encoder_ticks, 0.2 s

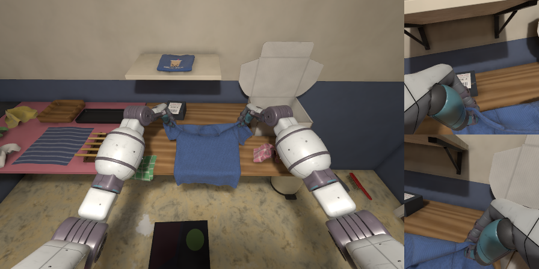R joints 52 25 -23 77 39 -50 25, 905 -203 896, 20 42 -89, 98 -9 18, 0, tips 21 46 154, 29 65 155, 6 60 154. L joints 49 15 -14 78 29 -55 21, 905 156 898, 21 -41 -89, -98 -9 -19, 0, tips 18 -46 154, 31 -61 154, 6 -63 153. Torso joints 525. Base. Head 0 43. Camera 164 0 1505, 73 0 -68, 0 -100 0
2635,2330,1782,2923,2496,1484,2336,0,21,46,154,29,65,155,6,60,154,2606,2215,1887,2940,2382,1425,2291,0,18,-46,154,31,-61,154,6,-63,153,525,0,0,2048,2047,2538

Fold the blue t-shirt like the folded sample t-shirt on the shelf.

2707,2301,1757,2798,2534,1483,2268,0,23,64,148,29,53,151,6,56,152,2678,2200,1867,2818,2408,1430,2244,0,23,-66,148,29,-51,150,7,-60,152,525,0,0,2048,2046,2538
